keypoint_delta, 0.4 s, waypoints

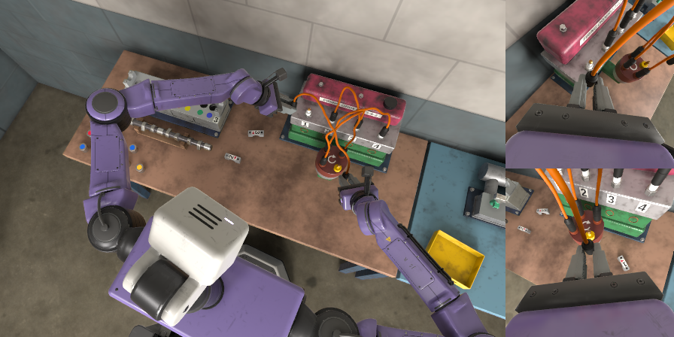R 227 985 306, -11 72 68, 98 -1 17, 17. L 67 943 534, 68 73 10, 15 0 -99, 17. Base. Camera 1206, -5 94 33, 100 5 0

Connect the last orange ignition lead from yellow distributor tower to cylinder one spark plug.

R499502508517497507484498501 L511505503503495518508495485 B500500500
